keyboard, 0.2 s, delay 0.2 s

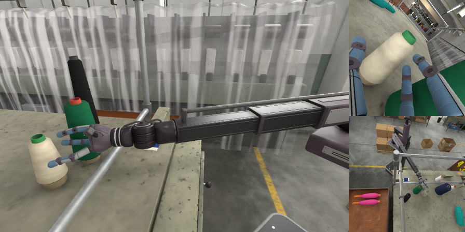R -343 313 458, -100 5 -5, -6 -26 96, 64, tips 0 -83 147, 15 13 156, -15 8 155. Camera 1660, 0 45 90, 100 1 0

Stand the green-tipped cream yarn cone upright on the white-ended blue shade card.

> a16 f2 w4 z3
